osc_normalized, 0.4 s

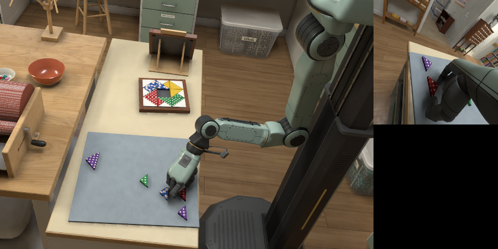R 420 176 12, 0 0 -100, 59 81 0, 22, tips 22 27 129, 23 84 131, 8 53 85, -13 48 76. Base. Camera 514 1056 1169, -6 -73 -68, -99 -4 13

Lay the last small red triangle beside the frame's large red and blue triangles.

[-0.001, -0.001, 0.015, 0.000, 0.000, 0.000, 0.88, 0.000, 0.000, 0.000, 0.000, 0.000, 0.000, 0.000, 0.000, -0.017, 0.000, 0.006, -0.014, 0.000, 0.000, 0.000]
